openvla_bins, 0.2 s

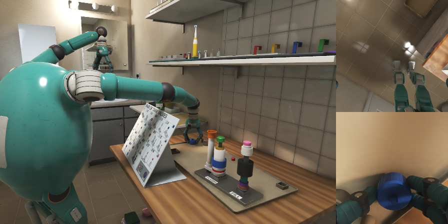R 152 174 1290, 3 96 29, -94 -7 33, 32, tips 0 -24 145, 12 25 147, -12 25 146. L -427 -277 1398, -1 98 20, 86 11 -49, 126, tips 0 75 145, 12 -74 147, -12 -74 147. Base. Camera 463, 1 -98 -21

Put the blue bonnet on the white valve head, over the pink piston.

128 109 124 128 128 128 35 128 128 128 128 127 128 128 128 128 128 128 128 128 128 128 255 128 128 128 128 128 128 128 128 128 128 128 128
